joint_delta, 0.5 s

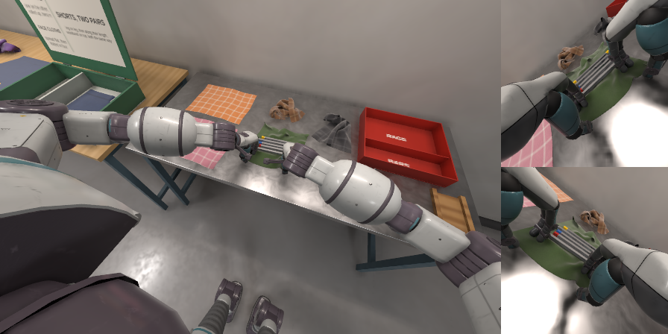R joints 67 29 -80 112 17 -78 71, 602 62 21, 2 1 -100, 98 20 2, 35, tips 21 33 153, 30 89 155, 6 87 155. L joints 66 63 -80 121 24 -56 67, 588 231 20, 1 -1 -100, -99 14 -1, 34, tips 21 -33 153, 30 -89 155, 6 -86 155. Torso joints 513. Base. Head 24 57. Camera 154 28 671, 49 22 -84, 41 -91 0

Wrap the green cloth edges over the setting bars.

R499500498498497502500477t501516497i500485497m500492498 L500499499496501502498466t503474494i500521495m500511497 E500500
